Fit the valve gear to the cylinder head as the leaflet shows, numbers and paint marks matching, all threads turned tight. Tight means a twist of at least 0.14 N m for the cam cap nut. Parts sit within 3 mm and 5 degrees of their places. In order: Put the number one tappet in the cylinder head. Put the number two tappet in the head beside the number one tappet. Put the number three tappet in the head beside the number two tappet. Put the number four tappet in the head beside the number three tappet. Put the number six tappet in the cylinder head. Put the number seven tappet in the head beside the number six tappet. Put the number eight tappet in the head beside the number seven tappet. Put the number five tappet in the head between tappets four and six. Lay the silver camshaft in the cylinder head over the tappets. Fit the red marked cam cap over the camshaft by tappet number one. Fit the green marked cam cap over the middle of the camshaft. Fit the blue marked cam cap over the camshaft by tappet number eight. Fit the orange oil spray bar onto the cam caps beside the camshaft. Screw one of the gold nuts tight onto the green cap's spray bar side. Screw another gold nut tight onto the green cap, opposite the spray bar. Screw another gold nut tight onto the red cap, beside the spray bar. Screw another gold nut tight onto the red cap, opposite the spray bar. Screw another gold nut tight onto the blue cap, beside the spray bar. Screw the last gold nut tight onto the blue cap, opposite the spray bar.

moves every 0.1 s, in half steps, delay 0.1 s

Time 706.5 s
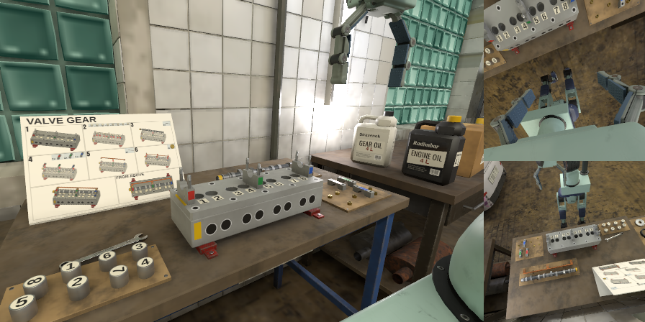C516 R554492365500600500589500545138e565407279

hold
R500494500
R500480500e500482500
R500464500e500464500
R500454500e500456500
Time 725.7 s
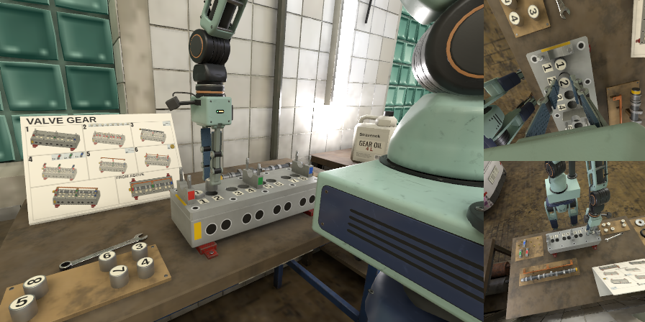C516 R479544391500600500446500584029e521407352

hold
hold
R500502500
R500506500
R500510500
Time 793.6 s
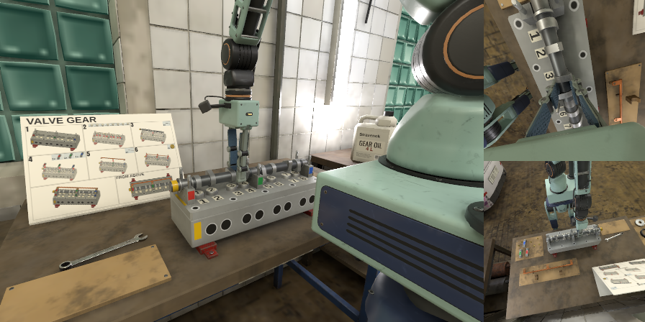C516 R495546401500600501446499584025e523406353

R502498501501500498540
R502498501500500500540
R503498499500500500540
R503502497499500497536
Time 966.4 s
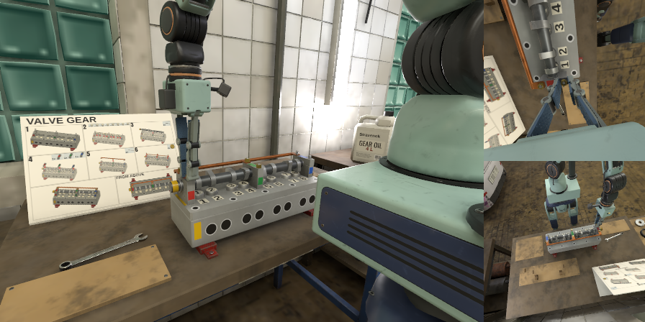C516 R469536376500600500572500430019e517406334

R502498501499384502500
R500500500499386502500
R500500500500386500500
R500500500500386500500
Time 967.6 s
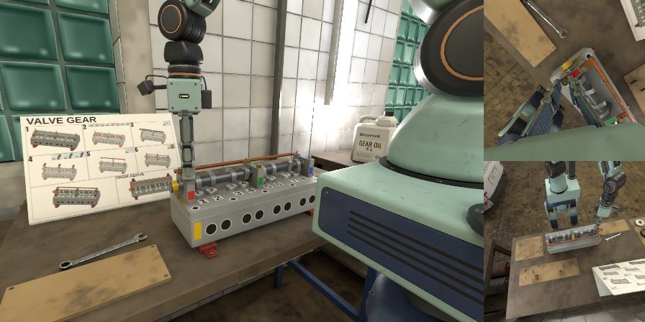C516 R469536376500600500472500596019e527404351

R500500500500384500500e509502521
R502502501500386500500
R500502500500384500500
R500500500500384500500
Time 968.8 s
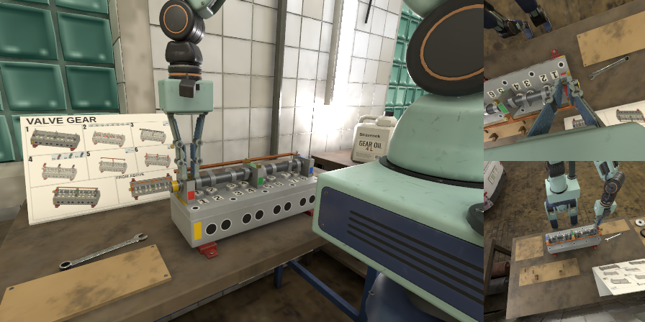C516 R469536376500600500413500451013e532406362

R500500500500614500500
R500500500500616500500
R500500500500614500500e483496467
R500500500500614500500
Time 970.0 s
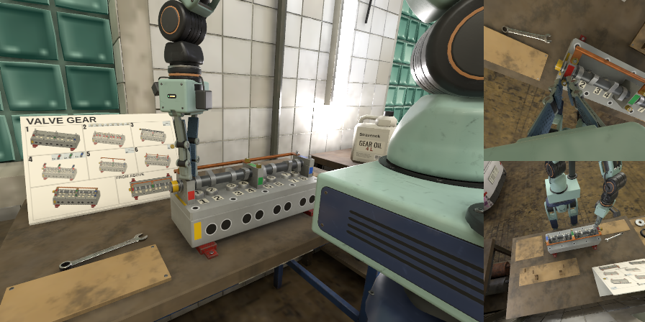C516 R469536376500600500542500591013e524404346

R501500498500616500500
R502500496500616500500
R502500496498616499500e484504470
R502500496498614499500
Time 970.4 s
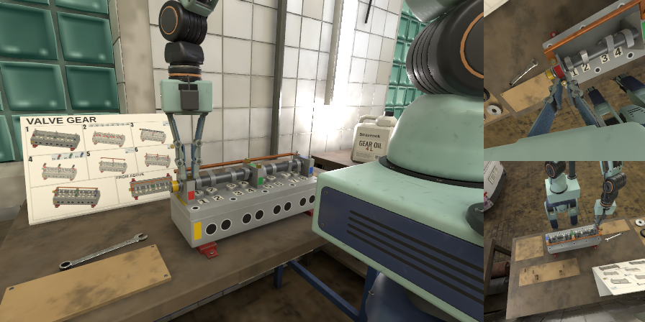C516 R469536376500600500596500526013e522404341

R500500496500616500500
R500500496500616500500
R499500497498614499500
R499500497498614499500
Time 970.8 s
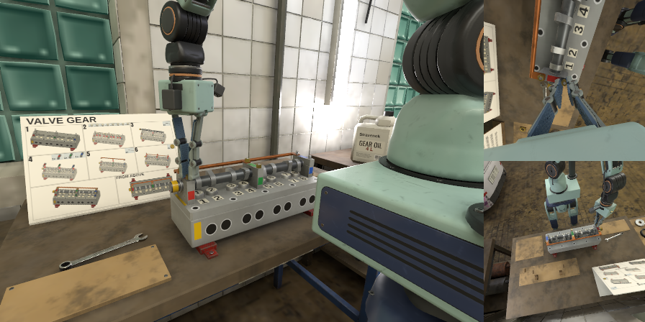C516 R469536376500600500582500443013e518406335

R499500497500614500500
R499500497501608498510
R499500497500568500506
hold
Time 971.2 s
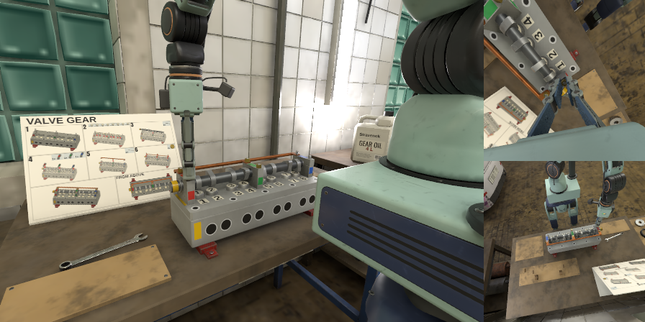C516 R469536376500600500512500401015e515408329

hold
R502502501501492498500
R500502500501452498500
R500500500500408500500
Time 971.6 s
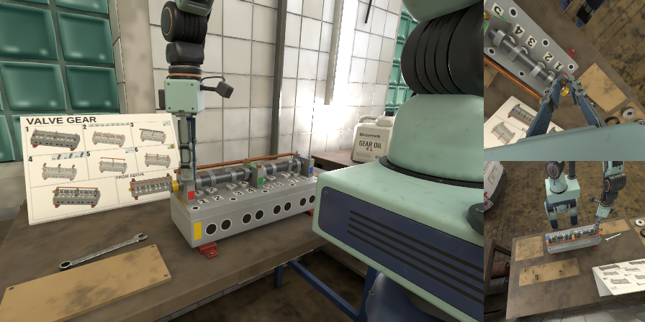C516 R469536376500600500502500400023e514408328

R500498500499388502500
R500498500500384500500
R500500500500384500500
R500500500500386500500
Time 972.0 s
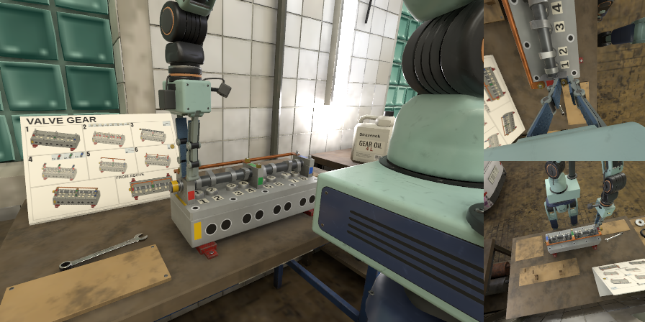C516 R469537376500600500564500423019e518406334

R500500500500384500500e512496522
R500500500500384500500
R499500502500386500500
R499500502500384500500
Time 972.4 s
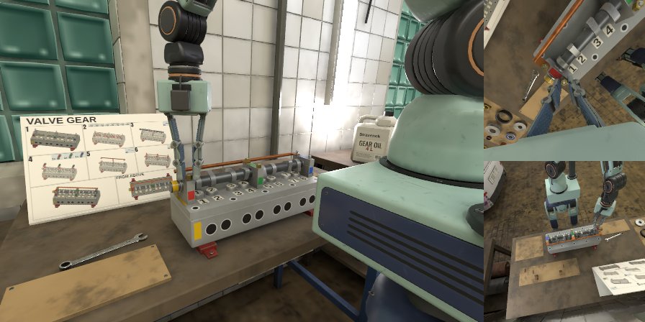C516 R469537376500600500599500511019e521405340

R500500500500386500500
R500500500500384500500
R500500500498386499500
R500500500498384499500
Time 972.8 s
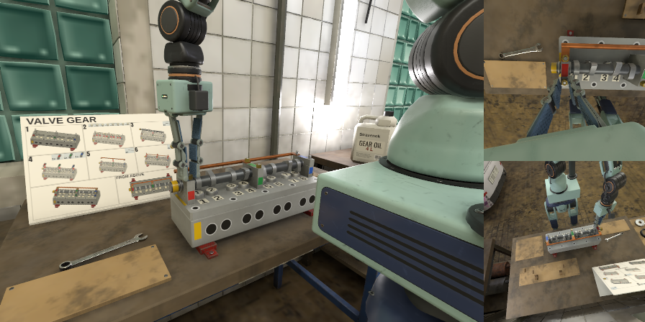C516 R469537376500600501556500583019e524404345

R500500500500384500500
R500500500500384500500
R502500501500384500500
R502500501500384500500e510500517
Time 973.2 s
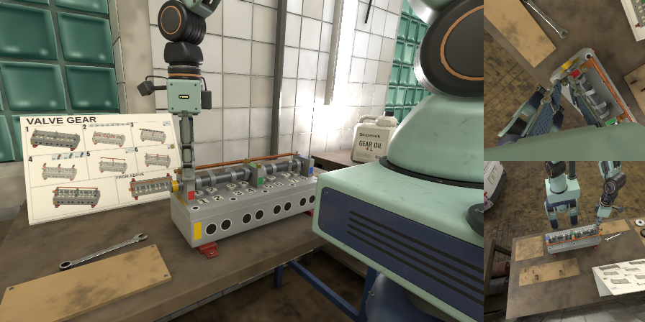C516 R469537376500600500483500599019e526404351

R500500500500384500500
R499500497500384500500
R500500500500384500500
R502500501500386500500
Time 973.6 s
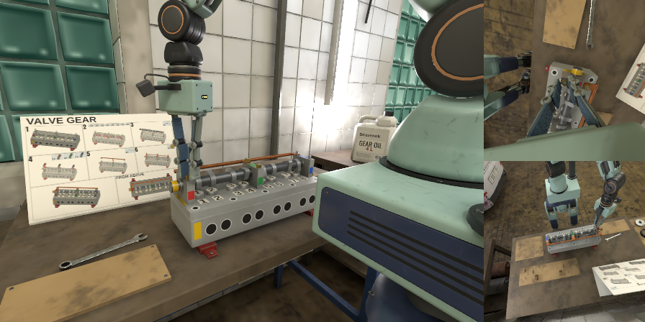C516 R469537376500600500413500550019e529405356

R500500500500386500500
R500500500500392500489
R500500500500432500500
hold
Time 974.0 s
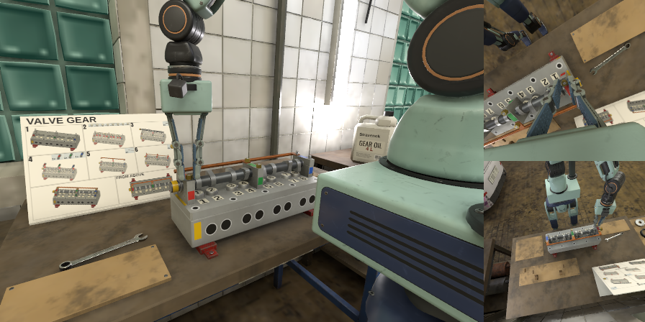C516 R469536376500600500409500458018e531406361

hold
hold
R500500500498500499500
hold
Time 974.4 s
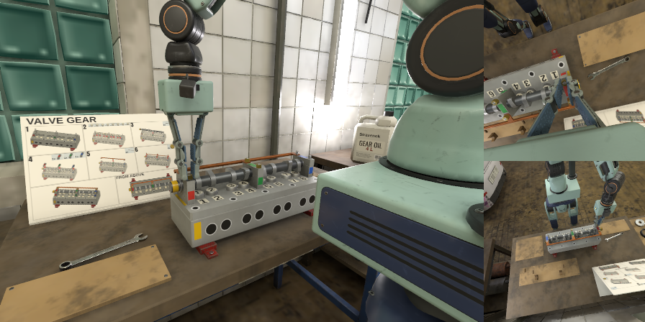C516 R469536376500600500414500449013e532406362

R500500500500500500500
hold
hold
R500500500500548500500
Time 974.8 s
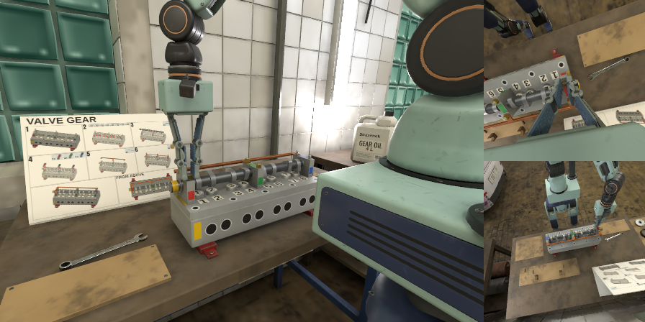C516 R469536376500600500414500449013e532406363

R500500500500598500500
R500500500500616500500
R500500500500614500500
R500500500500616500500
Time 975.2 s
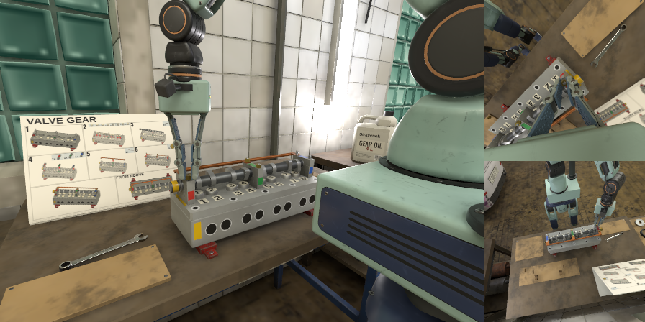C516 R469537376500600500400500504013e530405359

R500500500500614500500
R501500498501614498500
R501500498501616498500e484498470
R501500498500616500500
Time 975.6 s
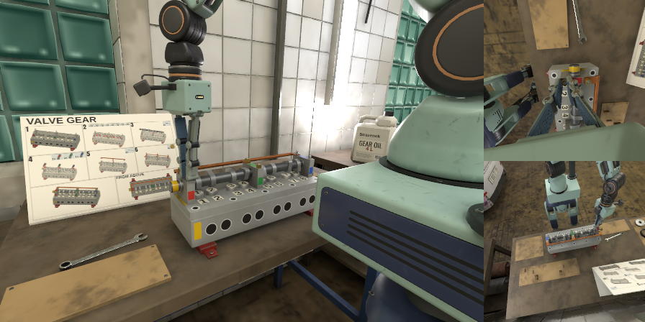C516 R469537376500600500439500579013e527404353

R503500499500616500500
R501500498500614500500
R501500498498614499500
R501500498498616499500
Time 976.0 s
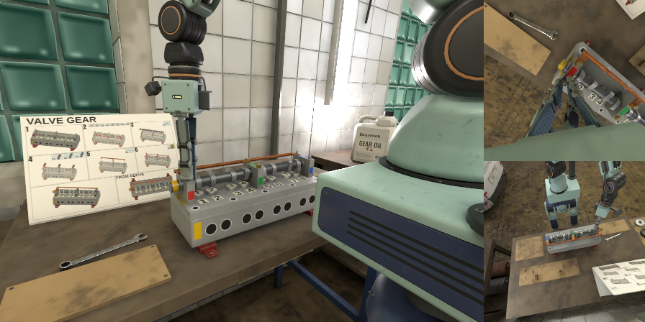C516 R469537376500600500521500598013e525404348

R501500498500616500500
R502500496500614500500e484502470
R502500496500616500500
R502500496498616499500
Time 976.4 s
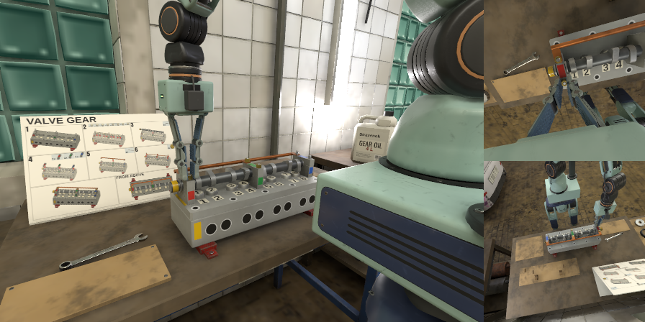C516 R469537376500600500588500547013e522404342

R502500496498616499500
R500500496498616499500
R500500496500614500500
R500502496500616500500
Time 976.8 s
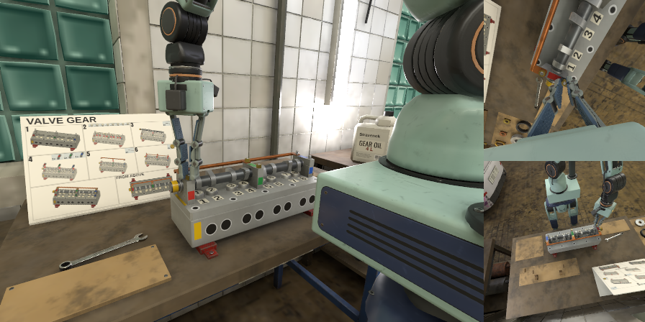C516 R469537376500600500593500462013e519405337

R499502497498616499500
R499502497498616499500
R499502497501606498510e480514464
R499500497501566498506
